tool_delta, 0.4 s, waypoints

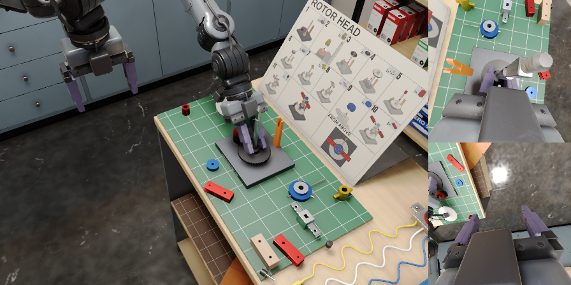R -207 493 557, 0 100 0, -88 0 -48, 94. L 95 712 615, 30 78 -54, -88 0 -48, 25. Base. Camera 1619, 0 75 66, 100 0 0

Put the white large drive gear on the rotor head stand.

R500500500 L500500495500500500511
